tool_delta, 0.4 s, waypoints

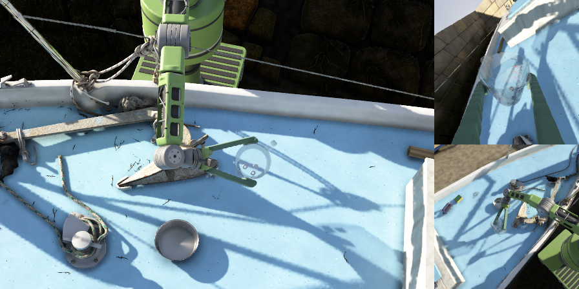R 190 1560 914, 86 46 24, -1 48 -88, 122. Camera 1747, 4 85 53, 100 -5 0

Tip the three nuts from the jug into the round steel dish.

R521531460488510531478
